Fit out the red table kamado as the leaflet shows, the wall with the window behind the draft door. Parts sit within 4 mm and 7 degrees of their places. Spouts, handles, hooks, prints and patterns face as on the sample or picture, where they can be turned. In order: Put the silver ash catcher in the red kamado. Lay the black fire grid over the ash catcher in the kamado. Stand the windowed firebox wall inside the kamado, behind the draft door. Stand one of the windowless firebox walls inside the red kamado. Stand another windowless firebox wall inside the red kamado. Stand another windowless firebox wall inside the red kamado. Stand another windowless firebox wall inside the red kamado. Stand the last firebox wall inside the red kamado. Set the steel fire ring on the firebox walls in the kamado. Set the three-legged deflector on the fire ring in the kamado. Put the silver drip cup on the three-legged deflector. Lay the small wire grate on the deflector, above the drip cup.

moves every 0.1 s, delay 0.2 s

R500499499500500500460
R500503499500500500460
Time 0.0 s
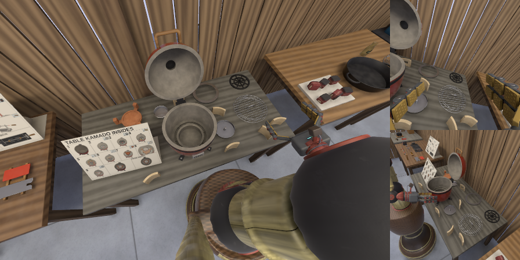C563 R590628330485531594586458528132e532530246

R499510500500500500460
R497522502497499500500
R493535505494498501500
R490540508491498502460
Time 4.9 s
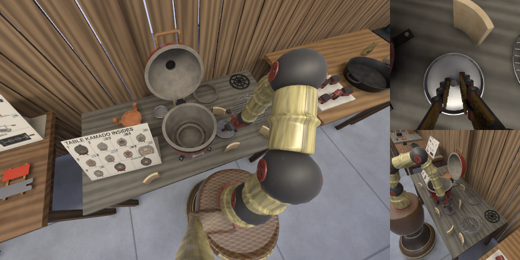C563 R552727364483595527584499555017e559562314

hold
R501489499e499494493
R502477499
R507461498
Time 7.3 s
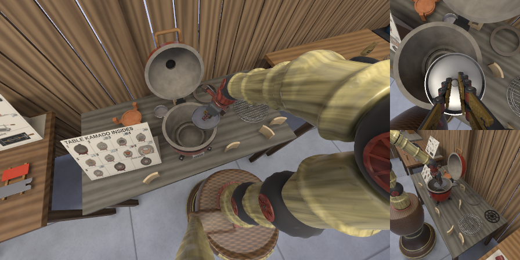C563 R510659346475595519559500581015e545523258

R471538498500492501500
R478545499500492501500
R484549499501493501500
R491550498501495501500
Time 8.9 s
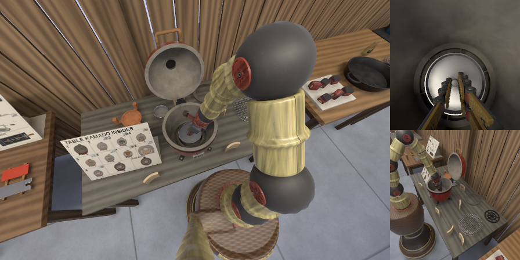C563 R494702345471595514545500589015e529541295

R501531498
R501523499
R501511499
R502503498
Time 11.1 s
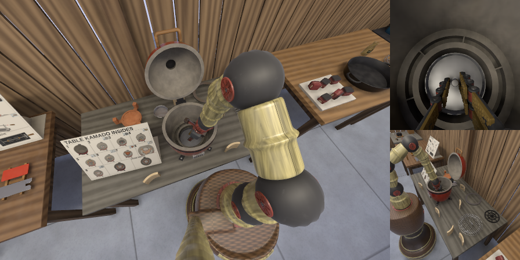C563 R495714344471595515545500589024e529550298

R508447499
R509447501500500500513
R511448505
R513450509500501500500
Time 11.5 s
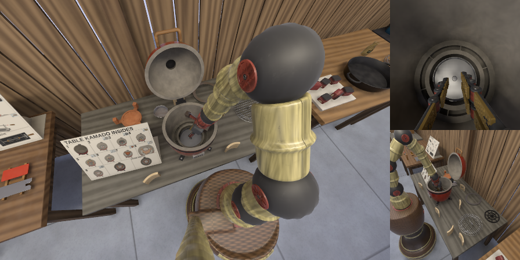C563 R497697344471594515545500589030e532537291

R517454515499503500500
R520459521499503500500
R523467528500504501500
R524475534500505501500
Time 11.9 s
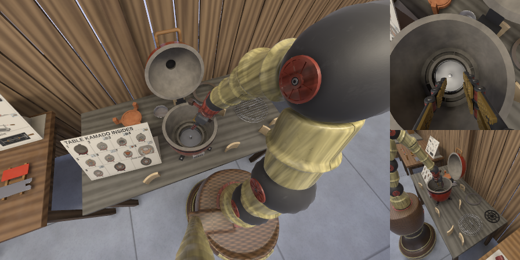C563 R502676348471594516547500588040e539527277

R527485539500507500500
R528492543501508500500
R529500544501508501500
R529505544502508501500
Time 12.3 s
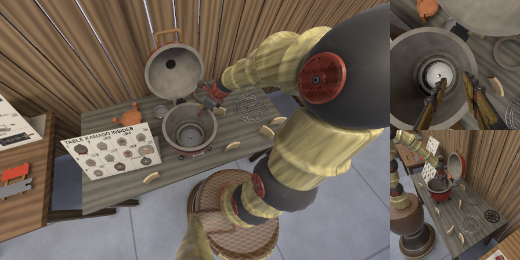C563 R513665364471594518555501584040e543527280

R530509544502509501500
R530511544502509500500
R530513543502509500500
R531514542502509500500
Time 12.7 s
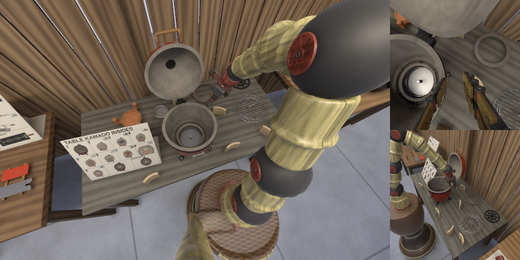C563 R523668380472593522563501578040e545531290

R532513541502508501500
R534513540502508501500
R536513539502509500500
R536513538502509500500
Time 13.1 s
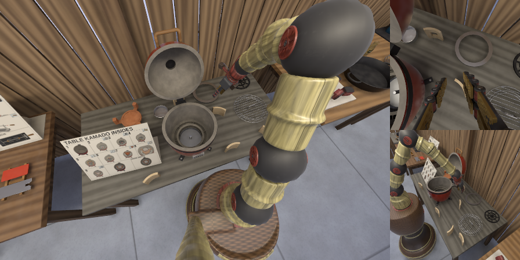C564 R536674399474593526572501569040e550538304

R536512537502509501500
R536513536502509501500
R536514536502509500500
R536515537502509500500
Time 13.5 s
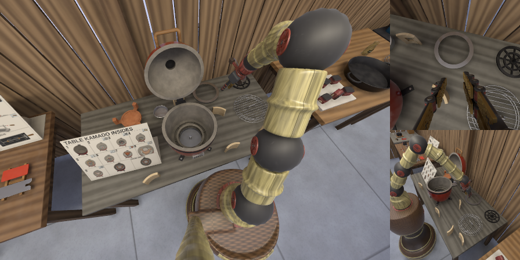C564 R553680417476592531581501559040e558549319

R535517537502509500500
R534518537503508500500
R533518538503508500500
R531518538502509500500
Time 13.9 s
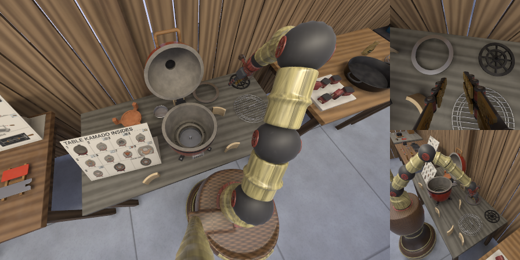C564 R568688433480591535588501548040e565561330

R530520538502509500500
R529521538502507500500
R528522538502506499500
R528522538502505499500
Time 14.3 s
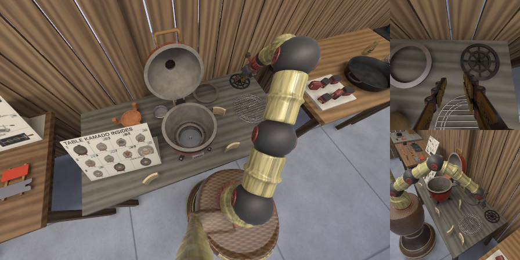C564 R582697449483591539593501538040e572576340

R525523536502503500500
R521522532502502500500
R512519523
R504514513
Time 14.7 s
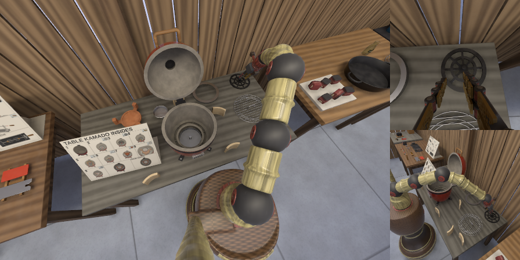C564 R594707465485590540595501532040e577598349

R499507504
hold
hold
R499498499
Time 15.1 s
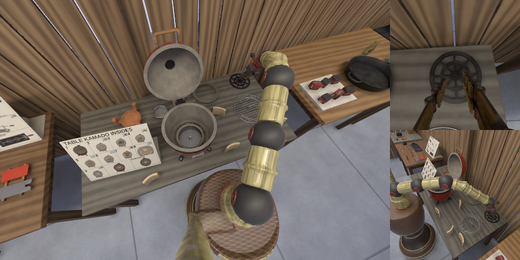C564 R596713470486590541595501532040e578604350

R499500500
R498505504
R496512508
R495519510
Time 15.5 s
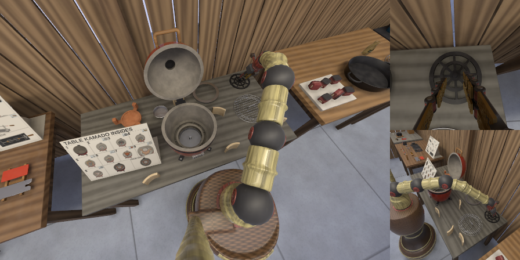C564 R596713470486590541595500532040e578605351

R495522509501500500460
R496519506
R497513504
R498505502
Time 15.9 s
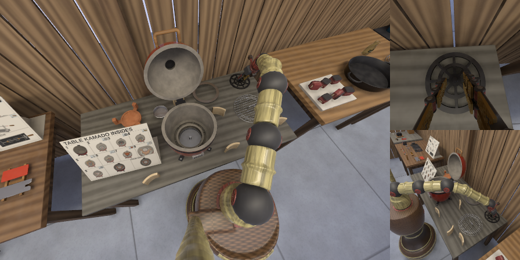C564 R595721474486590541595500532040e578615353

hold
hold
hold
hold
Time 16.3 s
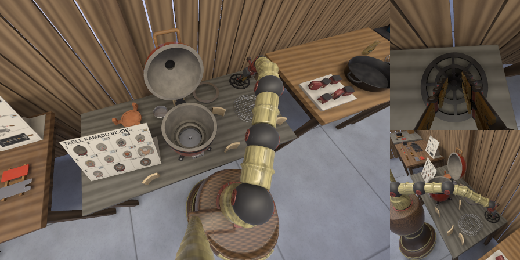C564 R595724477486590542595500532026e577620355

hold
R499490497
R497479494
R491465486
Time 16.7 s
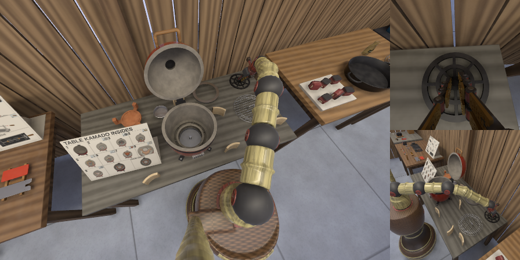C564 R595725476486590542595500532015e577620355

R483456475501499499500
R477456464500498500500
R474462460499496500500
R473468459499495500500
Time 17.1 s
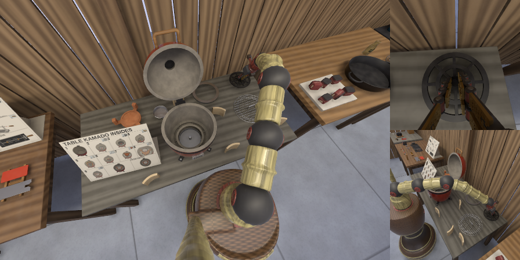C564 R589713468486589543595499532015e573595348

R472471459499494500500
R471472458499493501500
R472472457499492501500
R472472457499492500500
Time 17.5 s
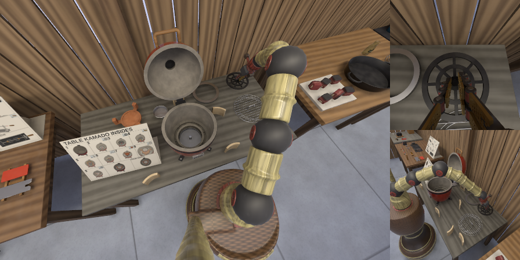C564 R578700451483590541592499539015e568574338

R472472457499492500500
R471472457499492500500
R472473457499492501500
R472473457500492501500
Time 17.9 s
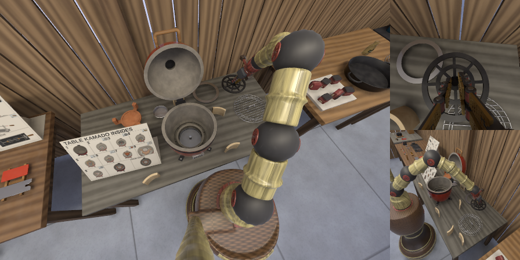C564 R567690434479590539587499549015e563558326

R472473457500491501500
R472473457499491500500
R472473458499492500500
R471473458499492501500
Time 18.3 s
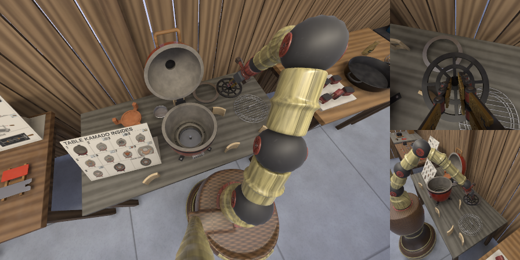C564 R555680416474590536581499559015e558545312

R469474458500492501500
R469474459500492500500
R468474459499492500500
R468474460499491501500
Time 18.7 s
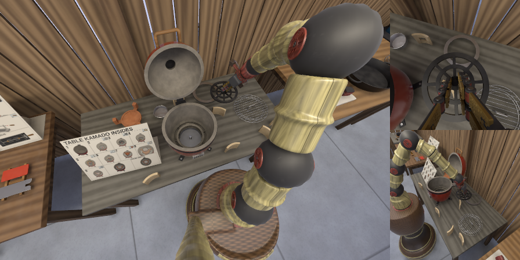C564 R542670398471590533574499567015e552535297

R467475460500491501500
R467477460500492501500
R466478460499492501500
R464481460499492501500
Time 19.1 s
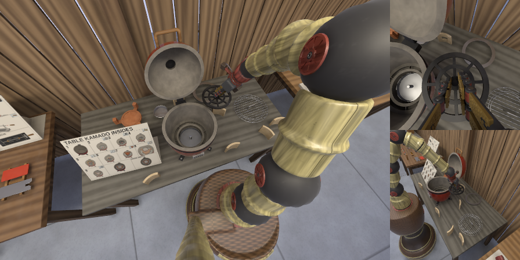C564 R529660381467590530566499575015e547528280

R464485460500492501500
R464492459500491501500
R465499460499492501500
R468508465499493500500e495498494
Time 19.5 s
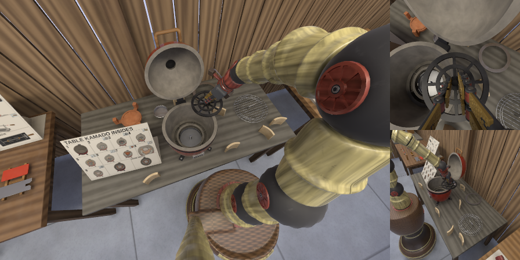C563 R514655365464590526557499582015e545525266

R472517470499494501500
R477528475499494501500
R482537478499495501500
R487544484500496501500
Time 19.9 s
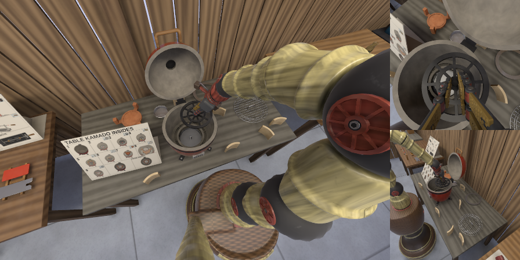C563 R500661351462590522549499587015e543526266

R491548488500497500500
R495550492
R498549495
R500539497
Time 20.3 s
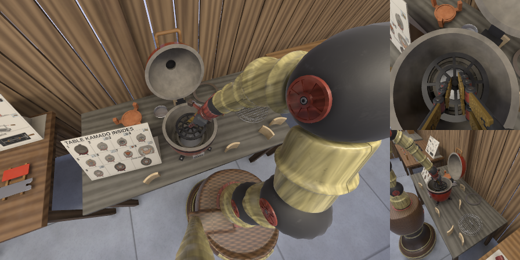C563 R495682345461590520544499590015e537533279

R501525499
R501510500
R501502499
R501497500
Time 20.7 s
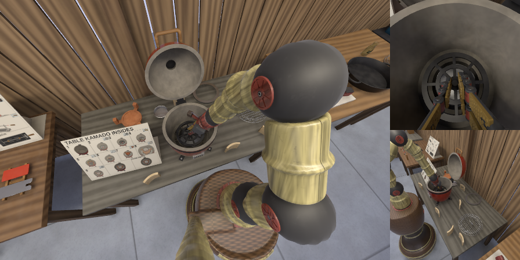C563 R494696344461590519544500590015e535541285

hold
hold
hold
hold
R501496500
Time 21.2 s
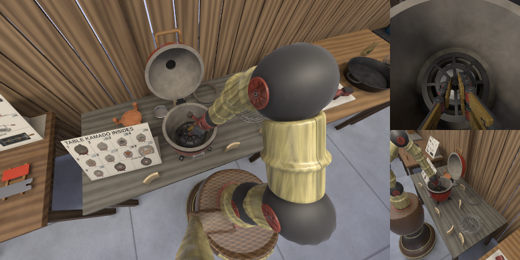C563 R494698344461590519544500590015e535542286

hold
hold
hold
R501506498
R501515498
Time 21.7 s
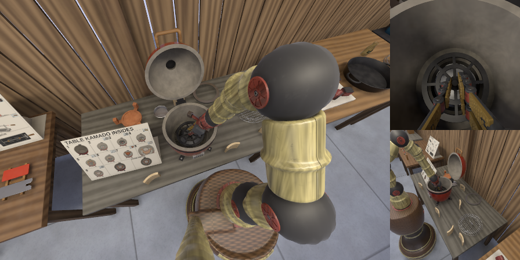C563 R494697344461590519544500590015e535542286

R502517498
R502512499
R502506498
hold
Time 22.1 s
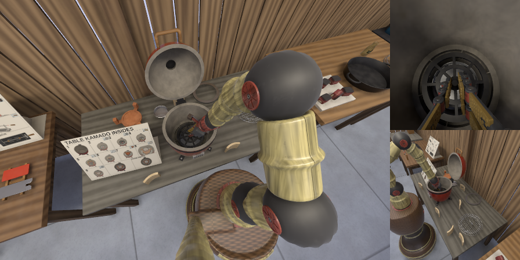C563 R494704344461590520544500590015e534546289

hold
R501501499500499500510
R501501499500499500509
hold
